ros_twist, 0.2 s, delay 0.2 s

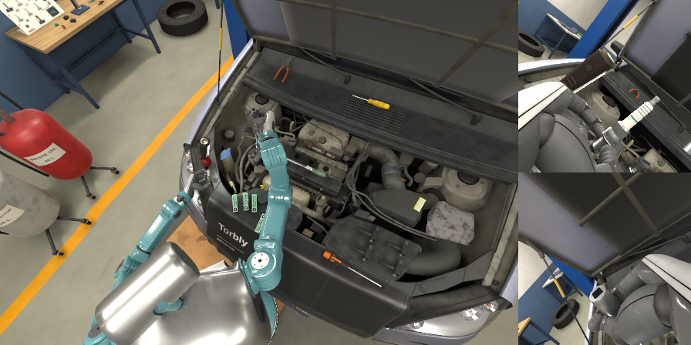R 541 -394 1362, 87 46 -19, 46 -89 -7, 0, tips 9 51 119, 19 38 118, 6 47 62. L 543 -178 1036, -8 -99 -14, -100 8 1, 2, tips 18 -34 106, 19 -57 108, 7 -45 63. Base. Camera -35 -241 2006, 46 -13 -88, -38 -92 -7

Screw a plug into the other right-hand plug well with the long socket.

right_twist: {linear: {x: 0.014, y: 0.243, z: 0.030}, angular: {x: 0.00, y: 0.01, z: 0.69}}
right_gripper: {position: 0.000}
right_thumb: {thumb_x: 0.000, thumb_y: 0.000, thumb_z: 0.000}
right_index: {index_x: 0.000, index_y: 0.004, index_z: 0.005}
right_middle: {middle_x: 0.000, middle_y: 0.000, middle_z: 0.000}
left_twist: {linear: {x: 0.004, y: 0.029, z: -0.073}, angular: {x: -0.15, y: 0.09, z: 0.11}}
left_gripper: {position: 0.000}
left_thumb: {thumb_x: 0.000, thumb_y: 0.000, thumb_z: 0.000}
left_index: {index_x: 0.000, index_y: 0.000, index_z: 0.000}
left_middle: {middle_x: 0.000, middle_y: 0.000, middle_z: 0.000}
cmd_vel: {linear: {x: 0.000, y: 0.000}, angular: {z: 0.00}}
